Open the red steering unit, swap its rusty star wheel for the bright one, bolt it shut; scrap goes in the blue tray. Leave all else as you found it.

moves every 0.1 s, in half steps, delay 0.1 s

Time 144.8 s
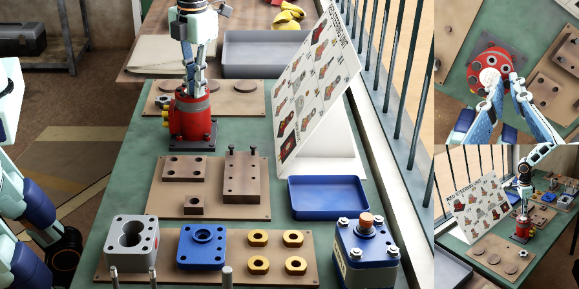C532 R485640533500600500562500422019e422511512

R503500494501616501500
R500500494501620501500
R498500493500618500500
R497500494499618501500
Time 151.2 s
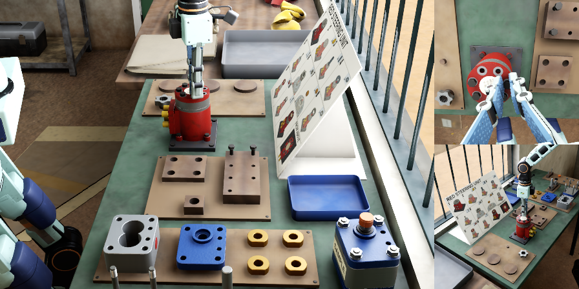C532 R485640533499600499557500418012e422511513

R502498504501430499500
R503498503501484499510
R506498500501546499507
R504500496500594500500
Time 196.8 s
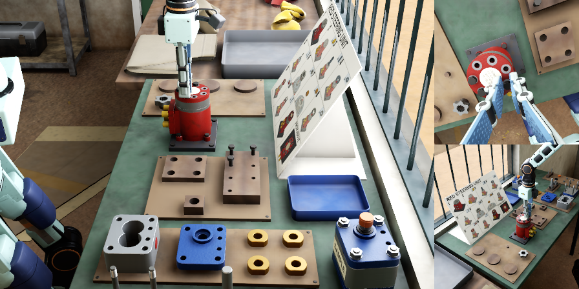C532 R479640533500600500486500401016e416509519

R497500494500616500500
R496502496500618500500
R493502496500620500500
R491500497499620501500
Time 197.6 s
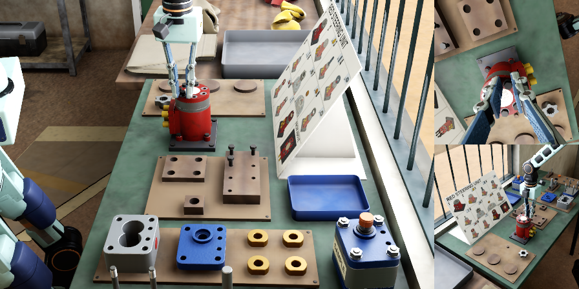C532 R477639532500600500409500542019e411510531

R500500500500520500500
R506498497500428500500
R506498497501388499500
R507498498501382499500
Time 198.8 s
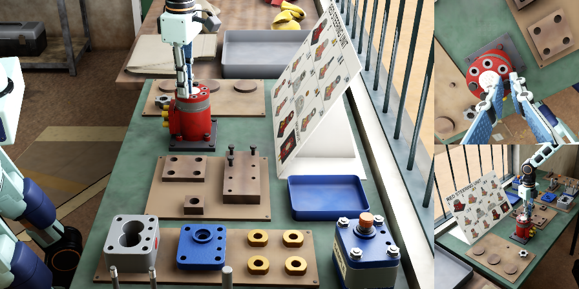C532 R479640533499600500488500401013e416509518

hold
R504498498
hold
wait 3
R504498498500510500510
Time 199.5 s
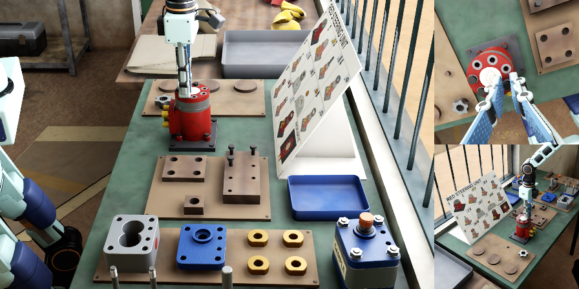C532 R479640533500600500492500400014e416509518

R504498496500550500506
R500498494500596500500
R493500496500614500500
R493500496500620500500
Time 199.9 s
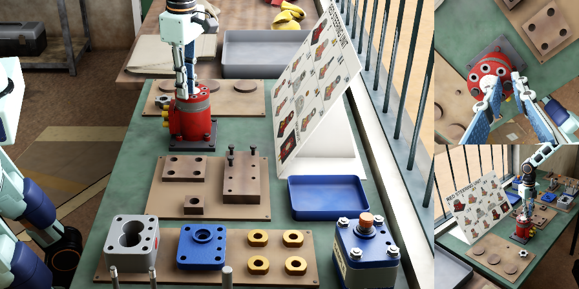C532 R479639532500600500438500421020e415509521

R494500497499618501500
R494500497499620501500
R494502500499616501500
R492502500500620500500
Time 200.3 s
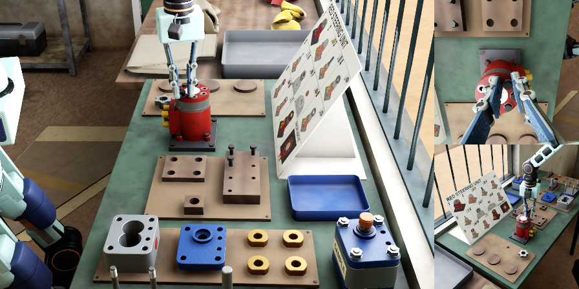C532 R477639532500600500401500510020e413510527

R493502502499618501500e484508537
R494500503499602501489
R500500503500522500500
R503500497500432500500
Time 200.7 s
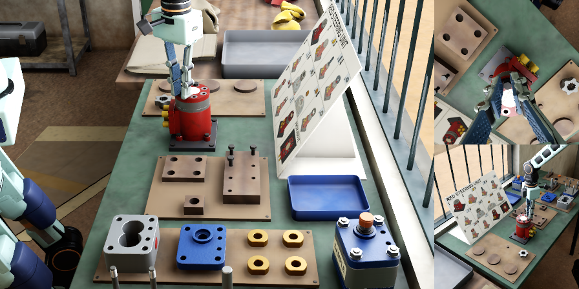C532 R477639532500600500417500555014e410511532

R507500496500386500500
R507500496501380499500
R507498498501380499500
R508498500500382497500
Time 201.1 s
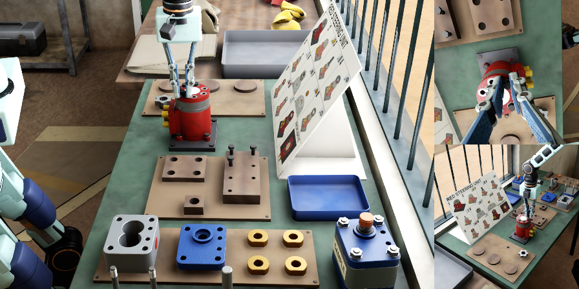C532 R478639532500600500408500461013e413510525

R508498500500380497500
R509498503501382499500
R509498503501382499500
R507498504501388499500
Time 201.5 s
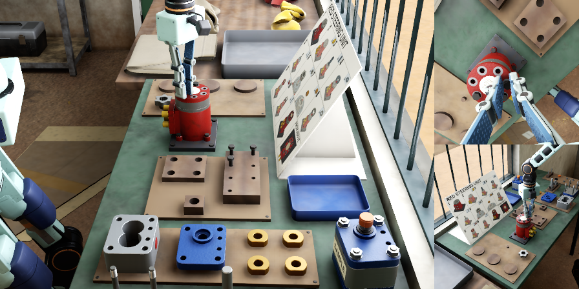C532 R478640533499600500462500408013e415509520

R506498503501430499500
R506498500501476499500
R503498500500496500492
R503500500499500499500
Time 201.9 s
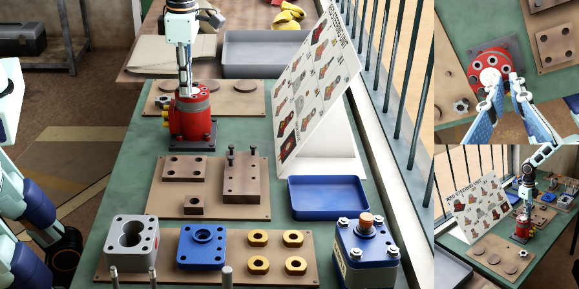C532 R479639533499600500493500400012e416509518

hold
hold
R501500499500502500504
hold
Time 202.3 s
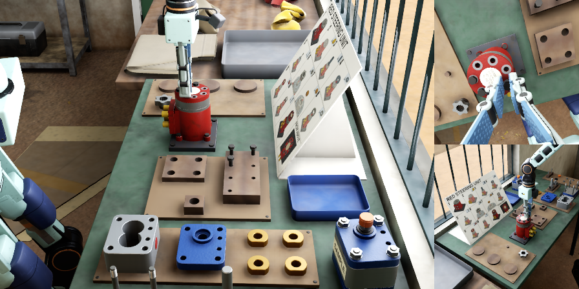C532 R479639533500600500492500400012e416509518

hold
R500500497500540500510
R500500494500580500507
R497500497500594500500
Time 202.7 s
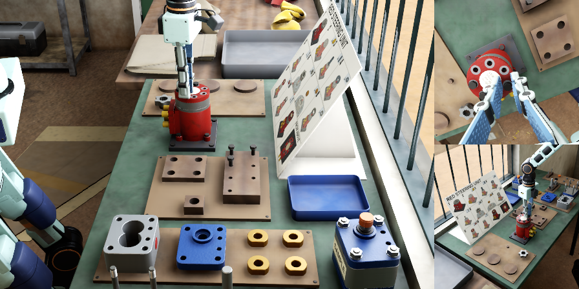C532 R479639532500600500455500411019e415509520

R496500496500596500500
R496500496500596500500
R497500497500588500488
R497500500500556500500
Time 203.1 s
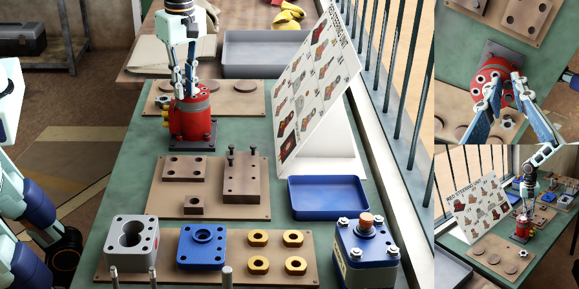C532 R478639531500600500409500458013e413509524

R500500500500512500500
R501500501500466500500
R503500503500436500500
R503494503500452500500
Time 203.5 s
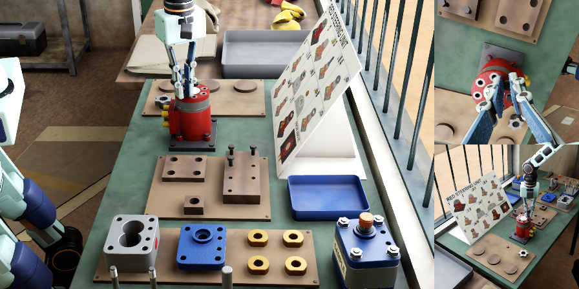C532 R478639532500600500423500436012e414509523

R501490501500482500500
R500492500
hold
hold
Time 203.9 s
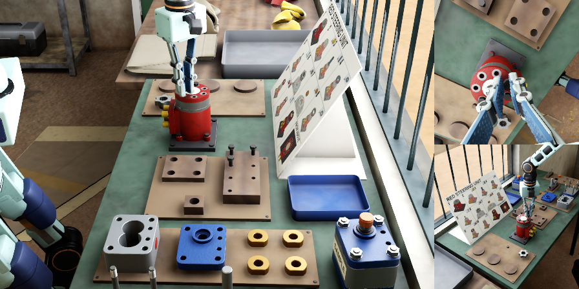C532 R479638532500600500426500433012e413509522

R500482500
R500464500
R500452500
R501446499
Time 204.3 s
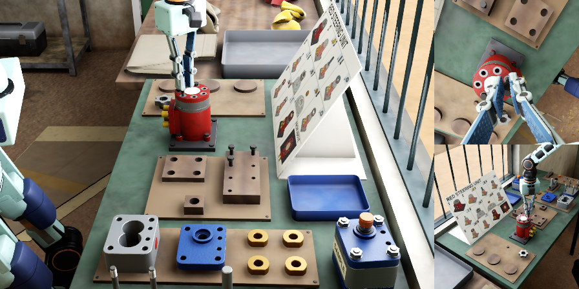C532 R479631532500600500425500433012e410507520

R507452493
R516462483
R536482465
R555498447
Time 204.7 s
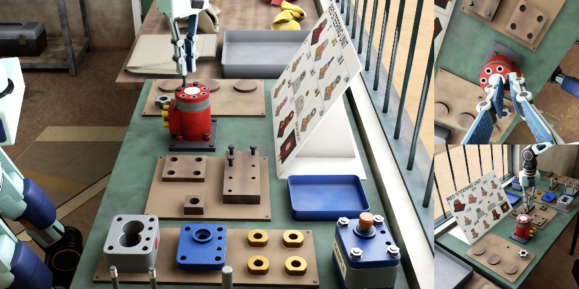C532 R483623528500600500425500433012e409506518

R570524434
R583542424
R587554420
R587556417
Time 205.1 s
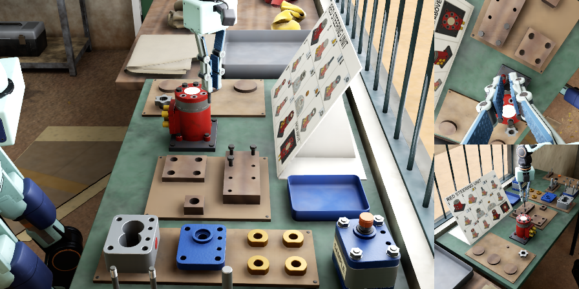C532 R502633510499600500425499433012e425514516

R583554421
R574550430
R559542443
R541532462
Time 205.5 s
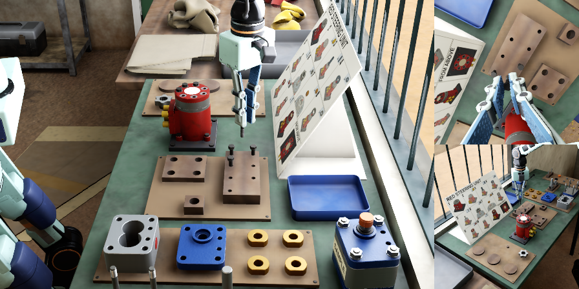C532 R515642497499600500425499433012e441527510

R522528480
R508528494
R503518500
hold
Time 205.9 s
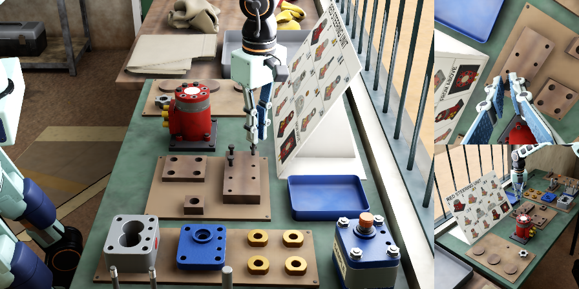C532 R518647494500600500425500433012e444531509

hold
R499512501
R497526500
R499532499
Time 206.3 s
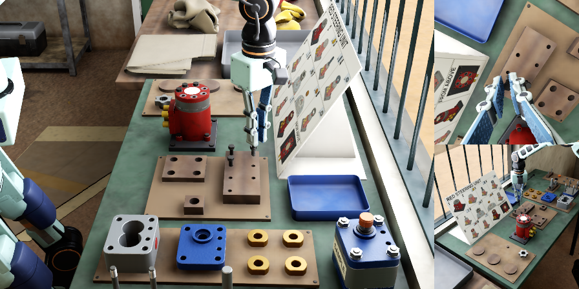C532 R518651494500600500425500433012e445532509

R501528499
R500526500
R500522500
R500512500
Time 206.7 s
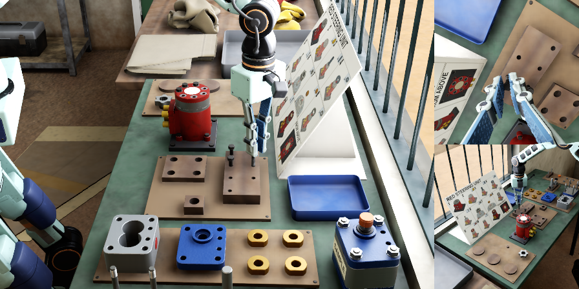C532 R518656494500600500425500433012e447535509

hold
hold
R499510499
R499520499
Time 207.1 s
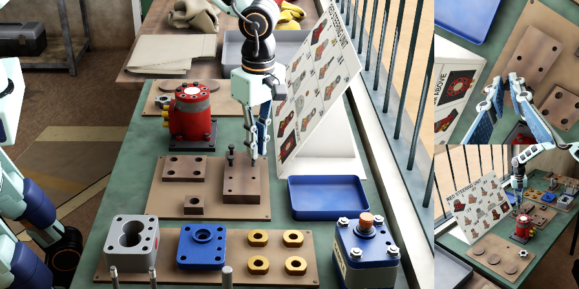C532 R518657494500600500426500433012e447535509

R500524500
R501518501
R501510501
hold
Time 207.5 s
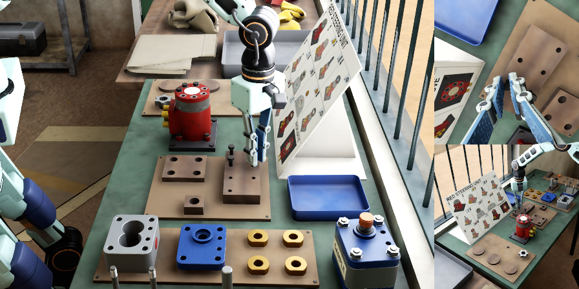C532 R518661494500600500426500433012e449537508

hold
R500502500500500500510
R500502500500500500509
hold
hold
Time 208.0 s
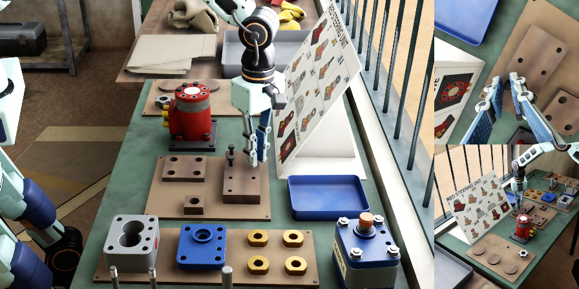C532 R518661494500600500426500433021e449538508

R500492500
R499476501
R493464510500498500500
R485462522500496500500
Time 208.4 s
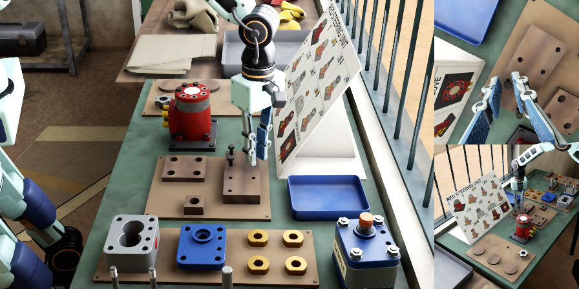C532 R517656495500600500426500433021e447535509

R474462539500494500497
R462458561500490500500
R453450579500488500500
R446446586500486500500
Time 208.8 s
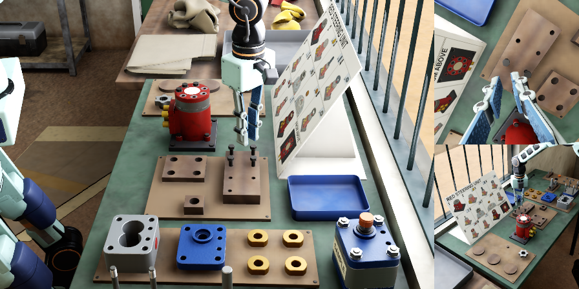C532 R511649505501600500430500429018e438525515

R443444589500486503500
R442444591500486503500
R442454594500484503500
R439468597501484501500
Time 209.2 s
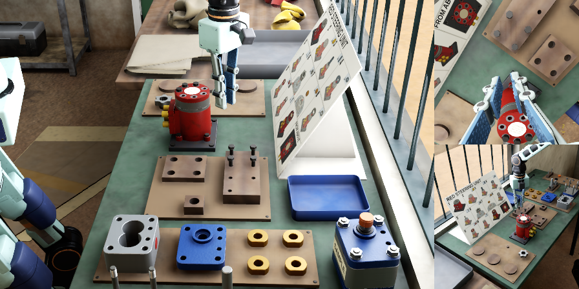C532 R497635527501600500439500421018e424515521

R446484586500486503500
R457494572499488501500
R469506553500492500500
R478518532501496501500
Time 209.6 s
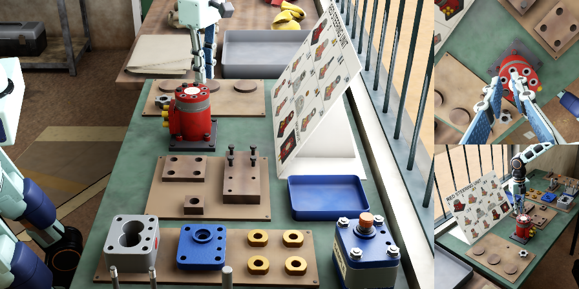C532 R487634543501600500446500416018e417512526

R491526516501498501500
R497530506
R499522501
R500510500
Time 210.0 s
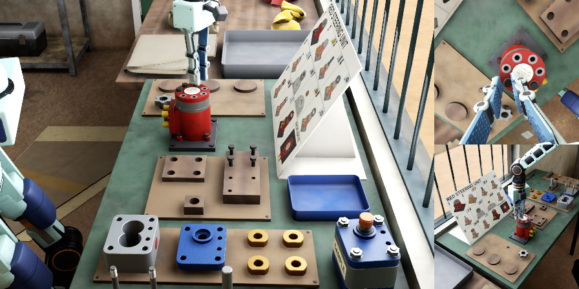C532 R486639545500600500447500415018e419514527

hold
R501500499
hold
hold
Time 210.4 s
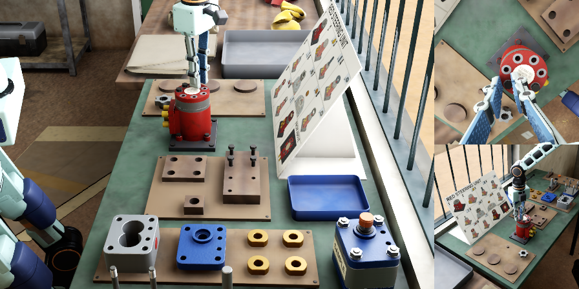C532 R486639545500600500447500415018e419514527

R499502501500498500491
R497502503500490500500
R499502504500458500500
R502500504500424500500
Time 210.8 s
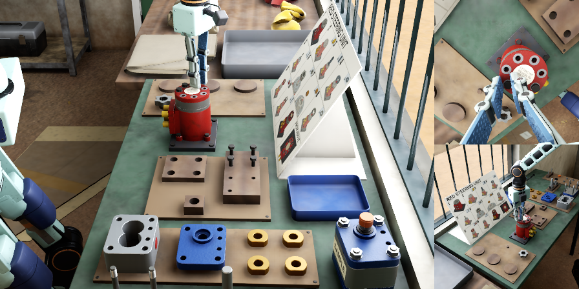C532 R486640546500600500453500411013e420514526

R500500506500408500494
R500500506500404500500
R500500506501404499500
R499500504503404500500
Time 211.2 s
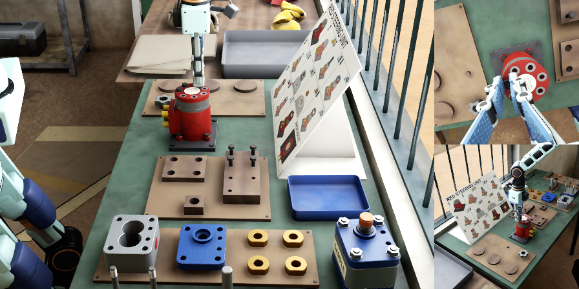C532 R486640547500600499520499402012e422514522

R497500503501404501500
R497500503500404500500
R496500502500404500500
R496500502500412500500
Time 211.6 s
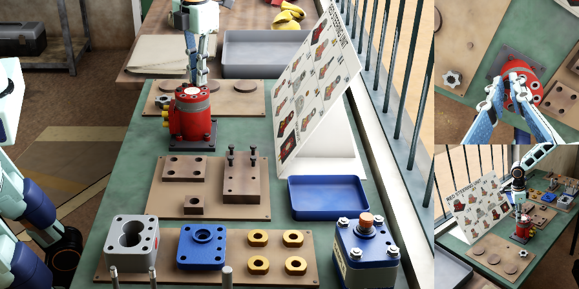C532 R485640548500600500585500447012e424514517

R497500500500444500500
R501500499500488500510
R503500497500548500507
R506500497500596500500
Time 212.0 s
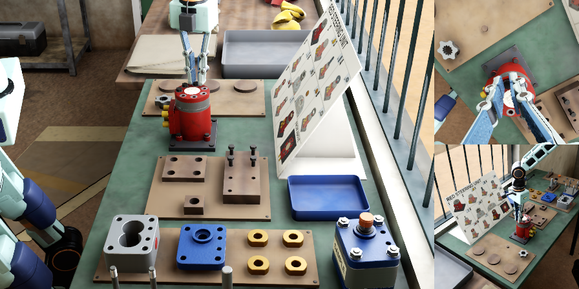C532 R485640548500600500593500464017e424514516

R504500498500616500500
R504500496500616500500
R503500494500618500500
R501500493500620500500
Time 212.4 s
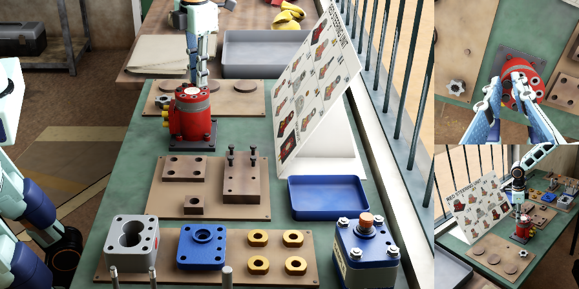C532 R486640547500600500524500403019e422514522

R498500493500620500500e487500534
R497500494500618500500
R496502496500620500500
R496502496500602500489
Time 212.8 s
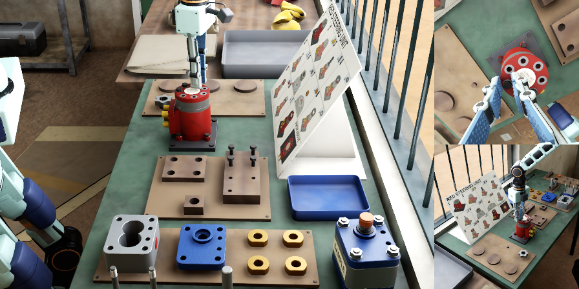C532 R485640546500600500438500422019e419514529

R500500500500516500500
R503498503500432500500
R504498504500390500500
R504498507500380500500
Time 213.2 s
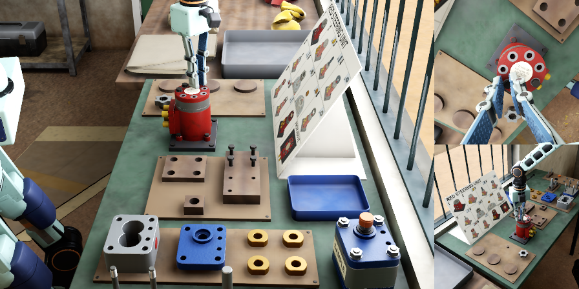C532 R485640546500600500451500413012e420514527

R503498506500378500495
R502498507501380499500
R500498506501384499500
R497498506500382500500
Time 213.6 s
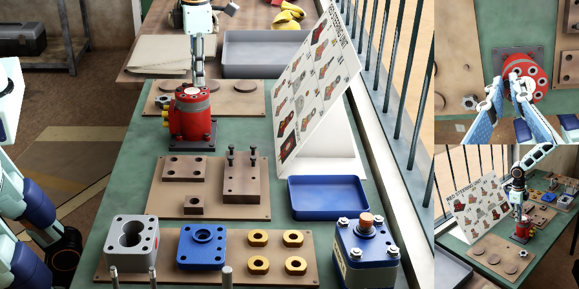C532 R485640547500600500539500408012e422514521

R497498506501382501500
R497498503501390501500
R499498501500432500500
R500498500501484499510
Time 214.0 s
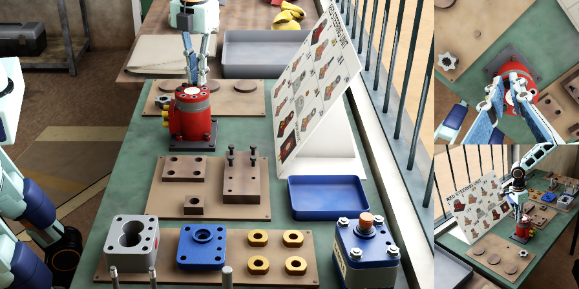C532 R485640548500600500594500466012e424514516

R504498498501546499507
R506498497500594500500
R504502498499614501500
R503502497500618500500
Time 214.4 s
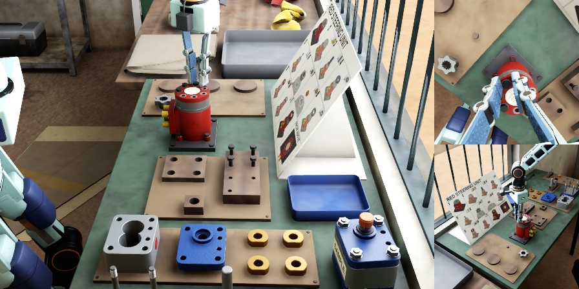C532 R486640548500600500564500423019e423514520

R501500493500620500500
R500500492500618500500
R500502494500618500500
R498502496500618500500
